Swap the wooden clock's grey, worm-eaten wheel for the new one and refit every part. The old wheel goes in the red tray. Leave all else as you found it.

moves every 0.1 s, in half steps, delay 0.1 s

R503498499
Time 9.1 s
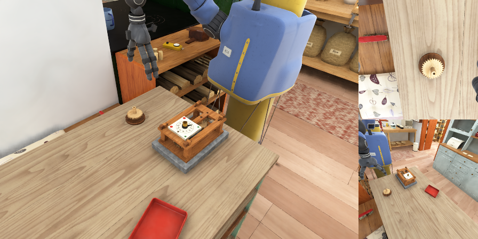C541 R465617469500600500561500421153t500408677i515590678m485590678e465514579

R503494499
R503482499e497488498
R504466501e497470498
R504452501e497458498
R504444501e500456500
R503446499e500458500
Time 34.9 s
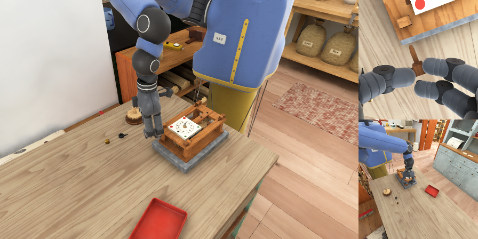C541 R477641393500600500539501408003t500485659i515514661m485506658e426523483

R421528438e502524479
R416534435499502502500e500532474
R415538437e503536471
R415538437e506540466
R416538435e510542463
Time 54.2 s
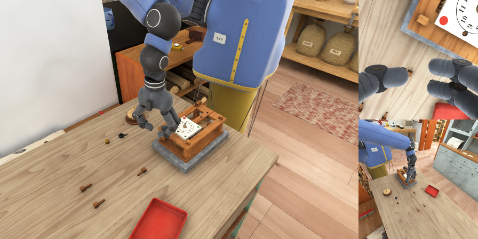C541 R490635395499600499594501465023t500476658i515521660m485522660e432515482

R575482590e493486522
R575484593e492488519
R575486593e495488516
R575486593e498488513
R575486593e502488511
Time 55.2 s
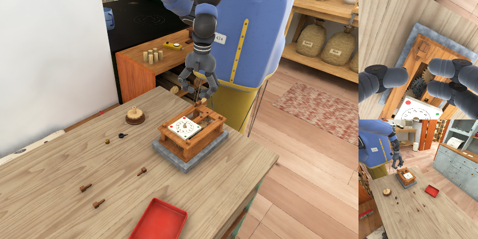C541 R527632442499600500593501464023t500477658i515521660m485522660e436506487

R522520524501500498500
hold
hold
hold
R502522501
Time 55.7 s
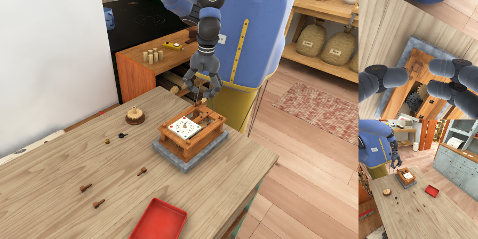C541 R528634444500600500593500463023t500477658i515521660m485522660e436508485

R502546501
R503550499
R503538499t500504500i500496500m500495500
R503520502t500505500i500495500
R503506502t500505500i500495500m500495500
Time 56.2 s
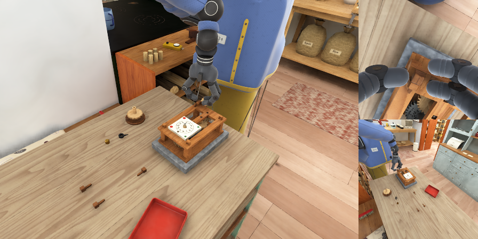C541 R528644444500600500593500464016t500480658i515518660m485519660e435515479

Rt500504500i500495500m500495500
Rt500503500i500495500m500495500
Rt500503500i500495500m500495500
Rt500503500i500495500m500494500
Rt500499500i500495500m500499500
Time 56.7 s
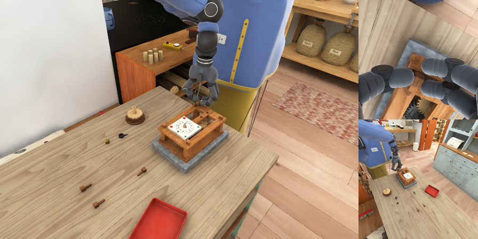C541 R528644444500600500593500464007t500484659i515511660m485513661e435515479

Rt500499500i500498500m500499499
Rt500502499i500499499m500497498
Rt500505497i500498498m500495497
R503500502t500507496i500497497m500494497
R514500512
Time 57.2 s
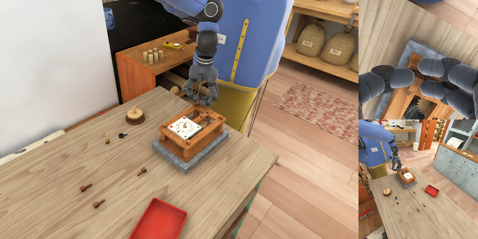C541 R528644444500600500593500464005t500484658i515508659m485514661e435515479

R523498523t500506497i500498499m500493497e511494495
R529498529e514492493
R527496528e512494493
R520488520i500499500
R511476512
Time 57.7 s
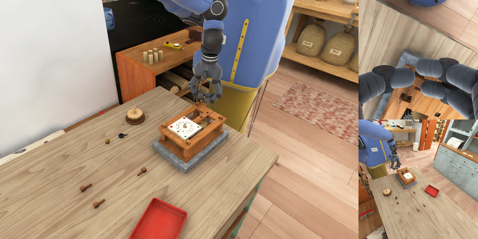C541 R534643450500600500593500464003t500485658i515506658m485514661e439512477

R498454499
R484436485
R458438463e468478556
R433454442e461490556
R418476432e459508545
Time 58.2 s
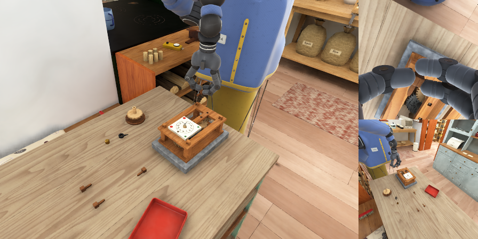C541 R526630443500600500593500464003t500485658i515506658m485514661e434507489

R413492428e462518532
R414500427e469520522
R414502427499498502500e473520516
R413504428t500506497m500491496e479520510
R413506428e481518507
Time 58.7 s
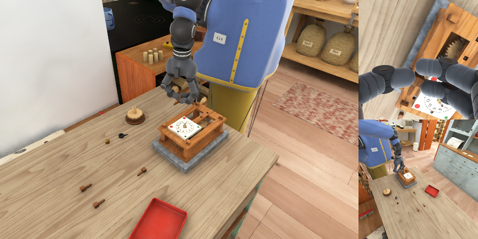C541 R502630424501600501593499465003t500485658i515505658m485514661e426511495

R413508428e487520501
R414508427e491518496
R414508427498500503500e494518491
R414510427e495520485
R418526432e496526481
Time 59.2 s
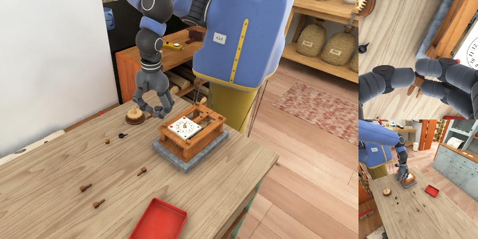C541 R476633403501600501593499464003t500485658i515505658m485514661e423516494

R425544436e496534473
R437566447
R452586456
R472602474e487564465
R485606486e489562469
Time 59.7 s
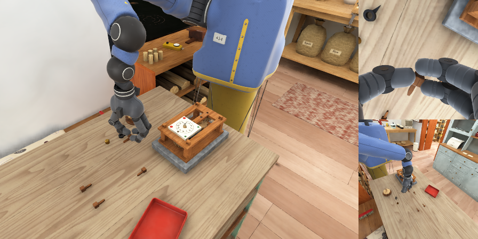C541 R462652392501600502593500464003t500485658i515505658m485514661e422528486

R498592496e490556475
R503576499e492548480
R504552501
R504536501
R504516501
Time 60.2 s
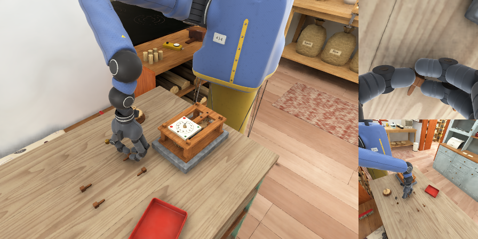C541 R462671392500600501593500465003t500485658i515505658m485514661e420538481

hold
hold
hold
R502500501t500503499m500495498
Rt500500499m500499500
Rt500498500i500502500m500502500
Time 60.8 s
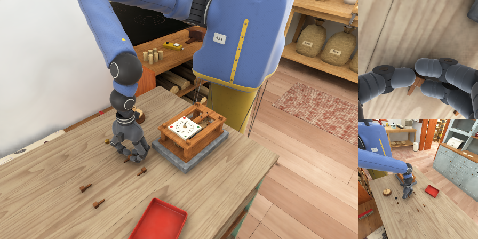C541 R462671392500600501593500465003t500485659i515505658m485514661e420538481

Rt500497500i500503500m500503500
Rt500496500i500505500m500505500
R504494501t500492500i500512501m500508500
R504472501t500495500i500512502m500506499
R504444501i500510502m500503499
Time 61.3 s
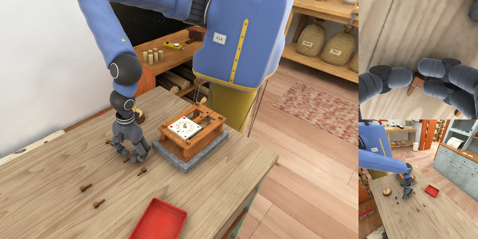C541 R462670392500600501593500465019t500477658i515516658m485521661e420538481

R502416501i500506501
R503402502i500503501e510448521
R509396504e516442520
R520396506t500497500i500504500m500503499e518444519
R539404514502502501500t500489501i500512501m500511500
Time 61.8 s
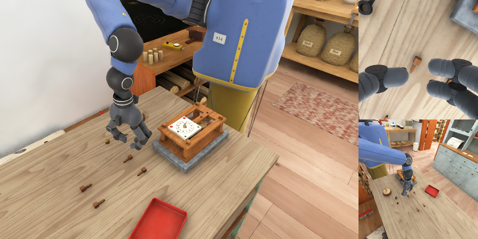C541 R463648392500600500593500464023t500477658i515521660m485522660e422524488

R557416518502506501500t500485506i500520511m500520511
R577436524500514500500t500480515i500525518m500524518
R590460530501520498500t500475516i500522514m500522514e517482492
R598478533503522499500t500472511i500521507m500521507e521488483
R603490532503524499500t500471505i500528503m500528503e522496474
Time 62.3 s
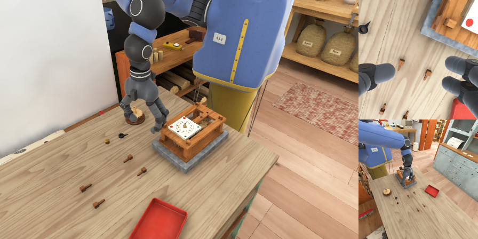C541 R483631399500600500588500452085t500445675i515552677m485552677e428515488

R603500532501524498500t500470502i500526502m500526502e520502473
R602502534501524498500t500475501i500529501m500529501
R600500534501522498500
R596500532501520498500t500493500i500512499m500512499
R581500527501518498500t500495499
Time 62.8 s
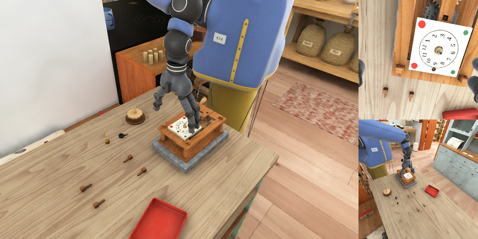C541 R507631406499600500577500436153t500412678i515588679m485589679e435515480

R561500521501514498500t500495499
R533500512t500498499e509500489
hold
hold
hold
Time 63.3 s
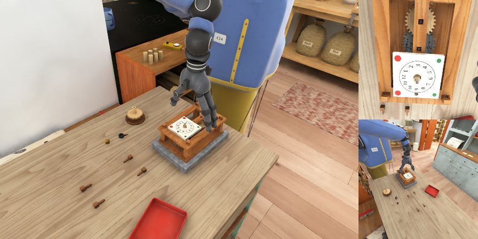C541 R517631410500600500572500430153t500408677i515590678m485590678e437515477

R504526501
R504554501
R503562499
R503548499t500505500i500496500m500496500
R503528502t500512500i500488500m500488500
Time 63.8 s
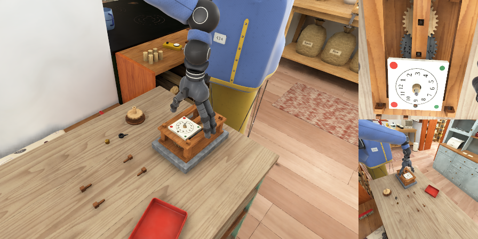C541 R517642409500600501572500430153t500408676i515590678m485590678e436522473

R503512502t500512500
Rt500505500i500489499m500489499
Rt500503502i500499501m500499501
Rt500513506i500492504m500492504
Rt500524506i500486505m500486505
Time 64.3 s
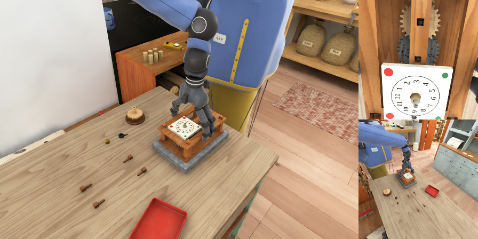C541 R517645410500600501572501430147t500414676i515583678m485583678e436523472

Rt500525506i500483505m500483505
Rt500526505i500481504m500481504
Rt500525504
hold
R502498501
R503490502e499494504
R503482502e502488508
R503472502
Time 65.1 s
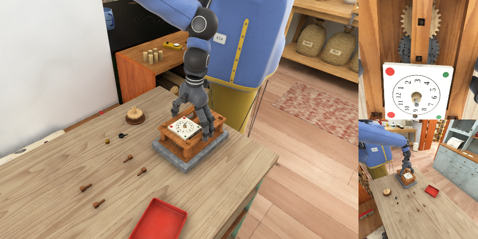C541 R517644410500600501572500430144t500416677i515582679m485582679e437521473

R502466501
R503456499
R504454501
R504468501
hold
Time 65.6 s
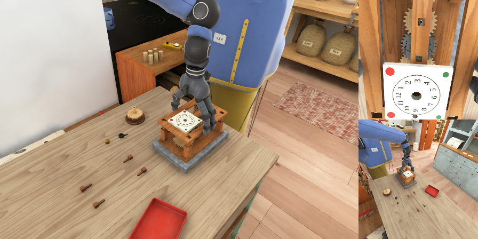C541 R517634410500600500572500430144t500416677i515582679m485582679e437517476

hold
hold
R485482490
R468468476e497480519
R443470460e507458529
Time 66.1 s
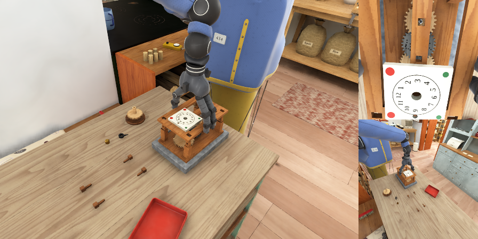C541 R515632408500600501572500430144t500416677i515582679m485582679e436515478

R427482447e506466523
R415492440e495492511
R414500438e487512501
R414504438e491516496
R415504440e494518491
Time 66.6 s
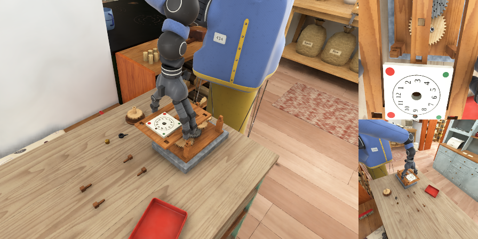C541 R494630394501600501572500431144t500416677i515582679m485582679e436512481

R417504441e496518488
R417506441e501518484
R417506441e503518481
R415508440e506522476
R417516441e500538471
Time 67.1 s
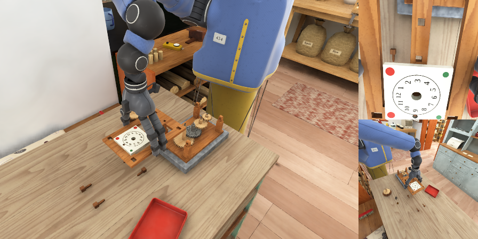C541 R471632378501600501572500431144t500416677i515582679m485582679e436516477

R422530444e497550465
R429550448e498554463
R440568456e499558461
R460584469e497562465
R476590482e493562471
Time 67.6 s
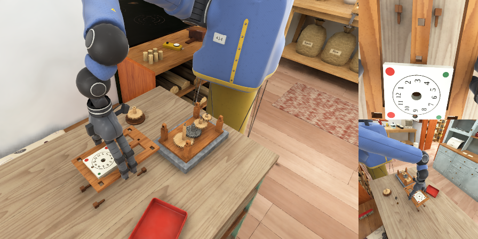C541 R451645365501600502572500430144t500416677i515582679m485582679e436529468

R491582492
R499566497
R504548501
R505534503
R503514502
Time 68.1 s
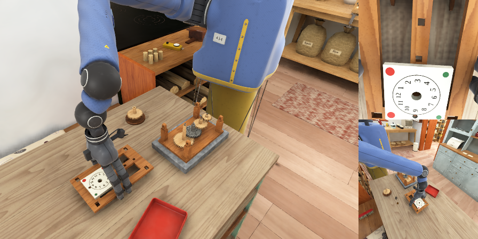C541 R449664363500600501572501430144t500416677i515582679m485582679e434539465

hold
hold
R503500499t500518504i500486503m500486503
Rt500506501i500495501m500495501
Rt500499500i500501500m500501500
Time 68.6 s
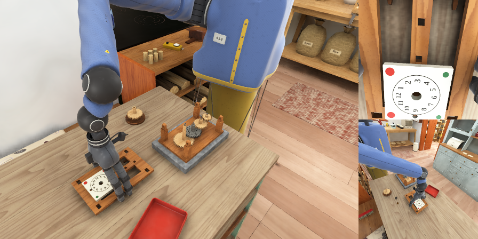C541 R449665363500600501572500430146t500415677i515583678m485583679e434540465

Rt500498500i500502500m500502500
Rt500497501i500503501m500503501
R503494502t500497501i500504501m500504501
R503470502t500495500i500504500m500504500
R505440503i500503499m500503499e509468508
R514412512i500502499m500502499e512450515
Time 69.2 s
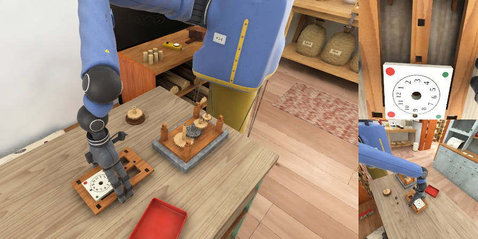C541 R449660363500600501572500430153t500408677i515589679m485589679e434536466

R527398520t500505500i500497499m500497499
R543402533500494500500t500513500i500488500m500489500
R558418543500486500500m500488500
R574440556502478501500t500510500i500489500m500489500e506452528
R585458560503472499500t500508500i500489500m500489500e505458525
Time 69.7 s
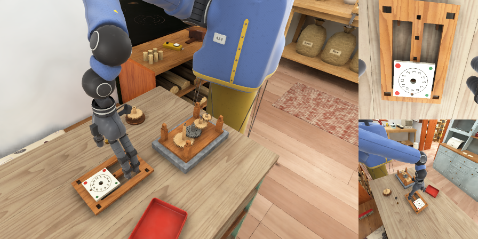C541 R459639370500600499576500435136t500420677i515578678m485578678e434521475

R590472567503472499500t500507500i500489500m500489500e502468523
R591482569503472499500t500506500i500489500m500489500e498476521
R593486570503472499500t500506500i500489500m500489500e501480517
R592488568501470498500t500507500i500489500m500489500e503480514
R592486568501470498500t500508500i500489500m500489500e505482511
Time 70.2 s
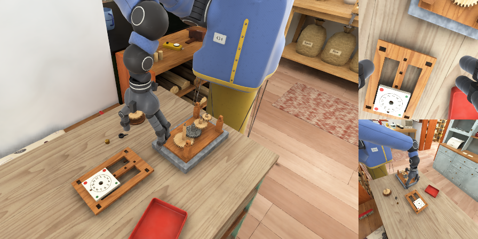C541 R484633389499600500591501459108t500431677i515560678m485561678e435512482

R592486568503472499500t500508500i500489500m500489500e507482507
R594488569503472499500t500509500i500489499m500489499e511482505
R594488569501472498500t500509500i500488494m500488494e512482503
R593488570501472498500t500509499i500488488m500488488e513484502
R591486569503472499500t500509499i500487483m500487483e518482498
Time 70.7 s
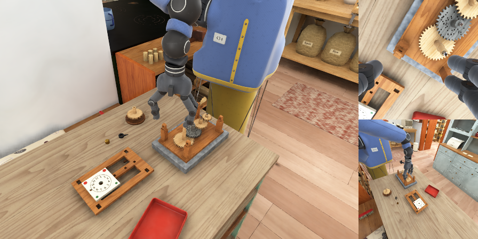C541 R505630405499600499598501481080t500442677i515544675m485544675e439506484

R594488569504470498500t500509498i500496492m500496492e522484493
R592494568504470498500t500512491i500497493m500496493e522488488
R590506567501472498500t500512487i500499497e525494480
R585520563501474498500t500512486i500500499m500500499e526502474
R563534546501482498500t500508498i500496498m500497498
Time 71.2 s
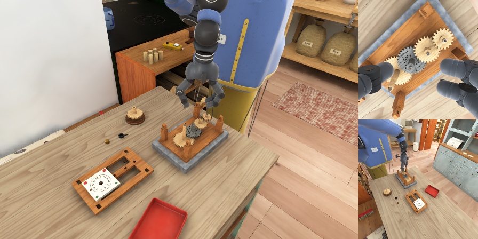C541 R528630423499600500600501507052t500460667i515534661m485534661e446502480

R537540527t500498503i500499499m500500499
R517528511t500499499i500499499m500499499
R507510504501498498500t500501495i500499499m500499499
Rt500507494i500495498m500495498
Rt500501497i500500501m500499500
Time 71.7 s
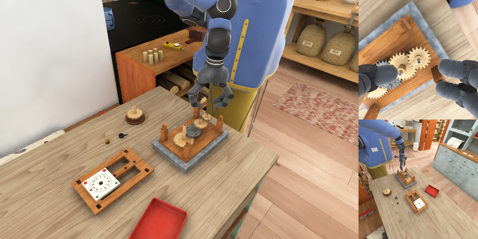C541 R534636428500600500599500514045t500465661i515532659m485532659e448505476

R504502501t500500498i500502501m500501501
R503520499m500503501
R503538499
R503550499e499530473
R504550501e500530474
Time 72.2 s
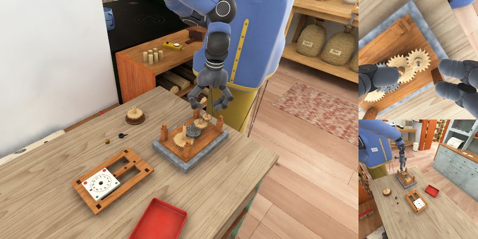C541 R535643428500600501599500514046t500465659i515534660m485533660e448509472

R504542501e498528477
R503532502t500503500i500496500m500496500
R502516501i500495500m500495500
Ri500495500
R502500501t500506500i500495500m500495500
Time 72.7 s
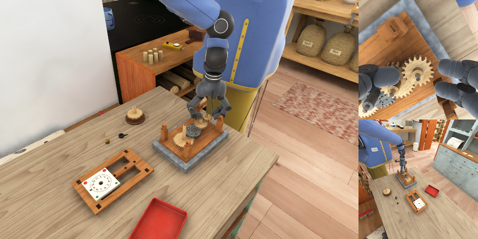C541 R535651428500600500599500514041t500467659i515530660m485530660e448513468

Ri500495500m500495500
Ri500495500m500495500
Rt500503500i500495500m500495500
Rt500498499i500495500m500495500
Ri500499500m500495501
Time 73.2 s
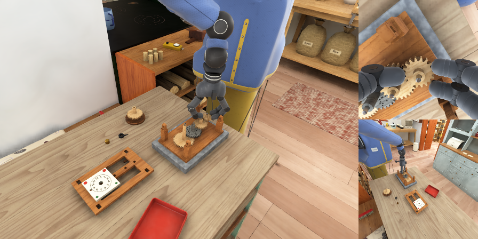C541 R535651428500600500599500514030t500472659i515524661m485523660e448513468

Rt500501499i500499499m500499500
Rt500504498i500498498m500499498
Rt500506498i500496498m500498497
Rt500504499i500497499
Rt500505499i500495499m500496499
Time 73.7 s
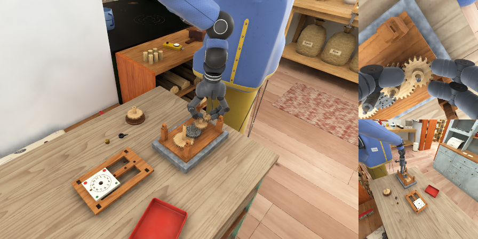C541 R535651428500600500599500514029t500472659i515524660m485523660e448514468

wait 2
R502474501i500495498
R502448501
R503432502e499462535
R503432502t500505497e501460534
R503436499t500505498m500497499e501466532
